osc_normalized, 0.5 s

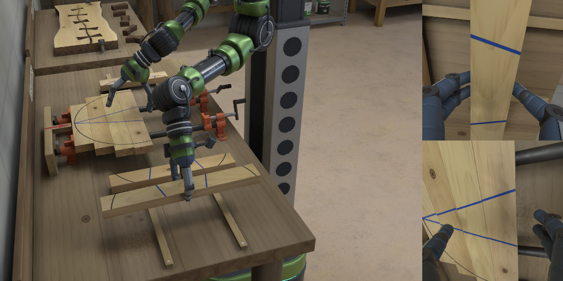R 385 -10 111, 27 1 -96, -96 4 -27, 115, tips 0 -67 146, 12 66 147, -12 66 147. L 333 462 98, 0 -1 -100, 1 100 -1, 49, tips 0 32 145, 12 -34 146, -12 -34 147. Base. Camera 545 1368 799, -26 -81 -52, -95 31 -2

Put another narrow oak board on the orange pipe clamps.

[-0.102, -0.522, 0.044, 0.036, 0.146, -0.538, -0.92, 0.000, 0.000, 0.000, 0.000, 0.000, 0.000, 0.000, 0.000, 0.000, 0.235, -0.482, 0.084, -0.094, 0.005, -0.014, 0.45, 0.000, 0.000, 0.000, 0.000, 0.000, 0.000, 0.000, 0.000, 0.000, 0.000, 0.000, 0.000]
